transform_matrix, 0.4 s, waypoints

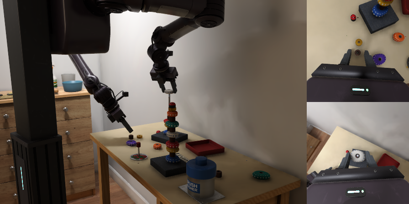R 499 -33 1001, 54 19 -82, 33 -94 0, 46. L 371 113 813, 51 -24 -83, -43 -90 0, 40. Base. Camera -467 -968 1214, 67 72 -20, 73 -68 -2
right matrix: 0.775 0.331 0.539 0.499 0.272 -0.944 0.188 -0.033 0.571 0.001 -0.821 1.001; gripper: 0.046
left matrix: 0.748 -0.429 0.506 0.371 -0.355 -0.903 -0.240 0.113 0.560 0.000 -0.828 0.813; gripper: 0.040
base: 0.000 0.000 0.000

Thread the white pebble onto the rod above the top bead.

right matrix: 0.769 0.344 0.539 0.499 0.283 -0.939 0.196 -0.033 0.573 0.002 -0.819 0.938; gripper: 0.037
left matrix: 0.746 -0.429 0.510 0.375 -0.353 -0.903 -0.244 0.111 0.565 0.002 -0.825 0.805
